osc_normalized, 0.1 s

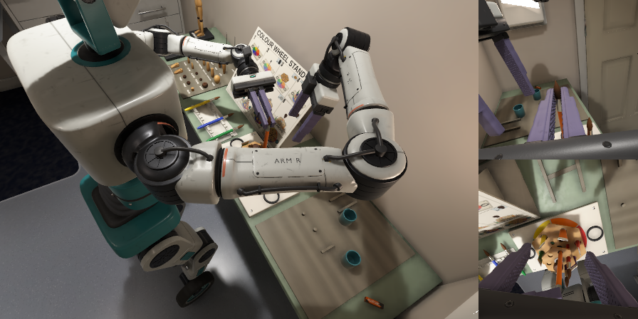R 453 -195 237, -20 17 -97, -64 -77 0, 90. L 383 -148 253, -36 -91 -20, -93 37 0, 10. Base. Camera -13 -482 787, 38 44 -82, 77 -63 2

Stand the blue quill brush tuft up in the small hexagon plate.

[0.000, 0.000, 0.000, 0.000, 0.000, 0.000, -0.41, -0.001, 0.000, -0.048, 0.000, 0.000, 0.000, 1.00, 0.000, 0.000, 0.000]
